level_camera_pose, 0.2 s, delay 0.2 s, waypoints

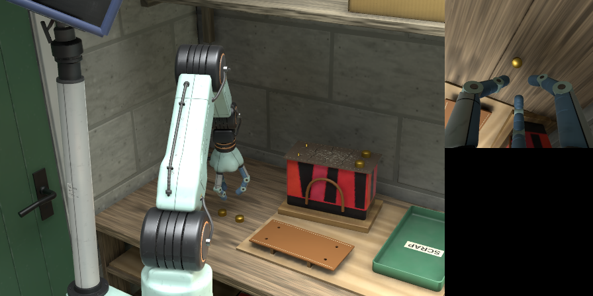R -25 908 1587, 2 99 10, 53 -10 84, 38, tips 0 -27 147, 23 13 147, -23 13 146. Base. Camera 990, -2 44 90, 100 5 0
R494727647502599510553490584038t500500500i500500500m500500500 B500500500

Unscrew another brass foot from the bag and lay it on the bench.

R509705643508597522596487525038m500501499
